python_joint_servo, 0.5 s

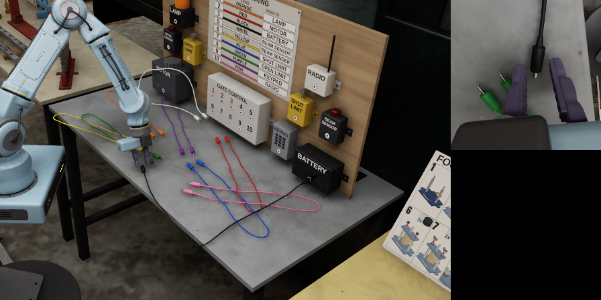R joints -54 40 -46 126 23 24 42, 468 82 30, 15 -27 -95, -85 -52 1, 24. Torso joints 461. Base. Camera 622 -1336 1004, 6 84 -55, 100 -4 5
arm.servo_j([-0.951, 0.706, -0.800, 2.208, 0.408, 0.426, 0.741])
arm.gripper.move(0.024)
torso.move(0.461)
base.move(0.000, 0.000, 0.000)

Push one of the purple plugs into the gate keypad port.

arm.servo_j([-1.004, 0.688, -0.854, 2.193, 0.363, 0.489, 0.756])
